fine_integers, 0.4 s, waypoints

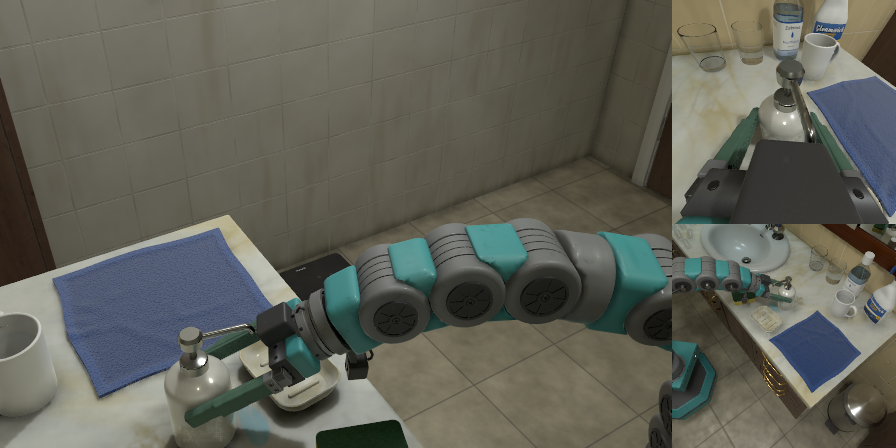R 663 221 874, 82 29 -50, 34 -94 0, 68. Camera 399 688 1457, 19 -79 -58, -97 -24 0
66326,22140,87390,-25401,-4405,-14684,6822

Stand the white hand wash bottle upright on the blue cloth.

66910,21109,90911,-25524,-4200,-14759,6334
